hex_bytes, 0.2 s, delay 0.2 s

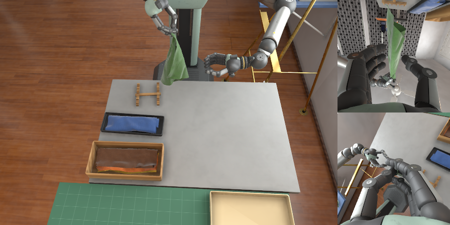R -9 658 814, 53 76 -37, -81 32 -50, 0, tips 0 -2 143, 23 -8 143, 0 11 150, -23 -5 143. L 155 883 821, -99 12 -2, 2 -1 -100, 34, tips 0 26 145, 23 -25 146, 0 -25 146, -23 -25 146. Base. Camera 1870, -3 84 54, 100 4 0

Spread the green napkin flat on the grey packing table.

7FF80D7FB7FA7FF67EFFB800800800800800800800800800800800800800800800800800800BC3800800800800800800800800800800800800800800800
